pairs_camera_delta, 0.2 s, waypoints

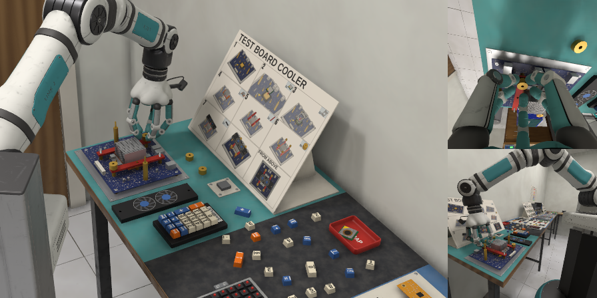R -198 -44 1899, -18 89 41, -20 38 -91, 29, tips 0 -22 146, 21 -6 146, 13 18 146, -12 20 146, -19 -9 146. Base. Camera 1085, 4 -83 -56

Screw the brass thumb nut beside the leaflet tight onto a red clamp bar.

position x=+5 y=-12 z=-9 rotation rx=+1.4 ry=-5.8 rz=-2.9 thumb thumb_x=+0 thumb_y=+0 thumb_z=+1 index index_x=+0 index_y=+0 index_z=+0 middle middle_x=+0 middle_y=+0 middle_z=+1 ring ring_x=-2 ring_y=-2 ring_z=+1 little little_x=-2 little_y=+2 little_z=+1 | base forward=+0 left=+0 turn_left=+0.0
